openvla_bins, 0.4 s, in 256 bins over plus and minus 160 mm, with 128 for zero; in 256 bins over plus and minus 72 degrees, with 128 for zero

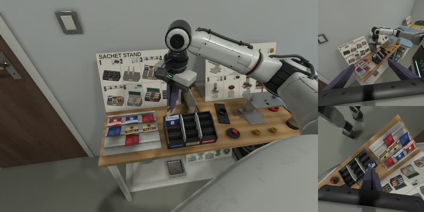R 47 -2 553, -1 68 74, -77 -47 43, 3. L -211 11 143, 47 -11 87, 85 32 -42, 128. Base. Camera 570, 0 -72 -70

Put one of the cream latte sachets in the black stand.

176 118 145 111 173 165 13 128 128 128 128 128 128 255 128 128 128
